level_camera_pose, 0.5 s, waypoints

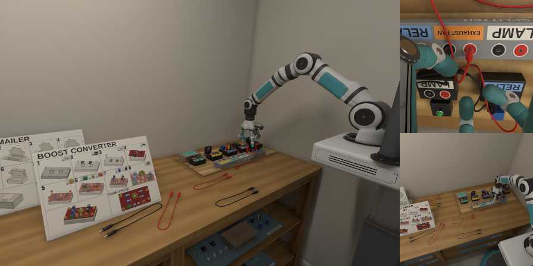R 342 446 1379, 5 100 5, -95 4 30, 39, tips 0 -28 133, 112 -37 129, 16 22 132, -16 22 133, -113 -37 129. Base. Camera 570, 1 28 96, 100 -4 0
R585612595505600505405504530039t500500500i500500500m500500500r500500500l500500500 B500500500

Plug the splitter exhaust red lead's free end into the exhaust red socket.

R586610595506600505405504530050t500495501m504505501r496505501
